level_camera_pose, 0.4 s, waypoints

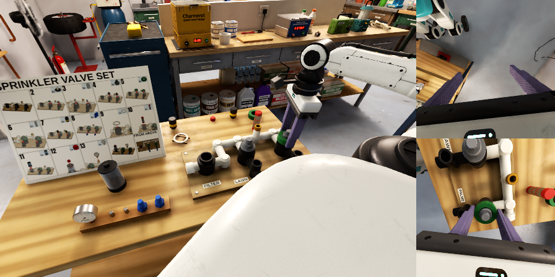R 258 406 459, 0 100 0, 3 0 100, 57. L -494 149 -244, 0 100 0, -64 0 -77, 128. Base. Head -50 42. Camera 487, 0 67 74, 100 0 0
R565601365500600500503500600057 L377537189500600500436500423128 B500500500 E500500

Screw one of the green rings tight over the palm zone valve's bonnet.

R565601365500600500503500600068 E501500
